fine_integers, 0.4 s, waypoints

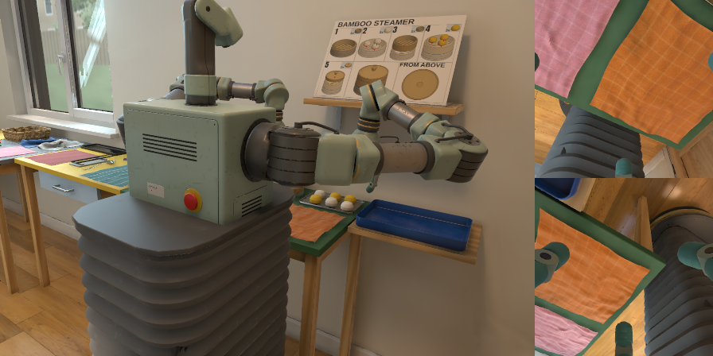R 452 -201 191, 4 13 -99, -100 -1 -4, 100, tips 0 -58 146, 50 29 147, -50 29 147. L 499 116 181, 0 0 -100, 87 -50 0, 142, tips 0 82 147, 71 -41 147, -71 -41 147. Base. Camera -543 -534 484, 81 52 -28, 55 -84 3
45192,-20110,19110,-21465,21252,977,9961,0,-5792,14633,5002,2887,14655,-5001,2887,14655,49923,11592,18056,-27197,-15673,2,14210,0,8201,14657,7108,-4105,14653,-7110,-4102,14653,0,0,0

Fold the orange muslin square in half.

49206,-11928,17701,-27264,15552,30,9974,0,-5871,14669,4996,2943,14647,-4995,2943,14647,49920,11642,18054,-27192,-15672,-1,14210,0,8202,14656,7109,-4105,14653,-7110,-4103,14653,-1,-13,-4
